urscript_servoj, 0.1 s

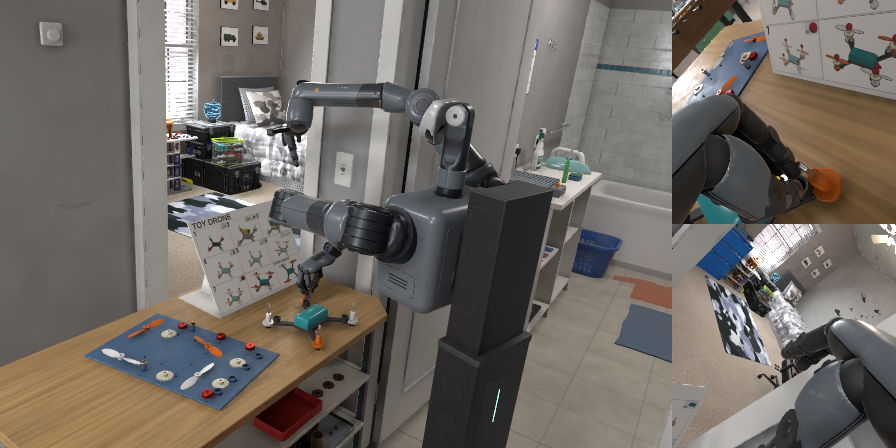R joints 142 21 -133 58 -75 70 -110, 685 -27 470, 24 -36 -90, 86 -36 37, 96, tips 17 -13 122, 29 106 123, 6 107 125, -18 107 121. L joints 84 19 -92 70 -110 100 -33, 516 7 71, 2 0 -100, -22 -98 -1, 3, tips 17 -35 123, 24 -52 124, 6 -58 124, -14 -42 57. Torso joints 633. Base. Camera -689 1024 828, 70 -64 -32, -65 -75 8
servoj([2.4704, 0.3734, -2.3294, 1.0142, -1.3172, 1.2297, -1.9234]) # right
rq_move(0) # right
set_thumb([0.017, -0.013, 0.122]) # right
set_index([0.029, 0.106, 0.123]) # right
set_middle([0.006, 0.107, 0.125]) # right
set_ring([-0.018, 0.107, 0.121]) # right
servoj([1.4581, 0.3236, -1.6144, 1.2203, -1.9261, 1.7491, -0.5712]) # left
rq_move(246) # left
set_thumb([0.017, -0.035, 0.123]) # left
set_index([0.024, -0.052, 0.124]) # left
set_middle([0.006, -0.058, 0.124]) # left
set_ring([-0.014, -0.042, 0.057]) # left
set_torso([0.633])
set_base([0.000, 0.000, 0.0000])

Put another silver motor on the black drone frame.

set_index([0.029, 0.106, 0.124]) # right
servoj([1.4553, 0.3252, -1.6173, 1.2110, -1.9295, 1.7415, -0.5799]) # left
rq_move(255) # left
set_thumb([0.018, -0.044, 0.120]) # left
set_index([0.024, -0.049, 0.123]) # left
set_middle([0.006, -0.052, 0.122]) # left
set_ring([-0.013, -0.042, 0.057]) # left
set_base([0.000, 0.000, 0.0001])
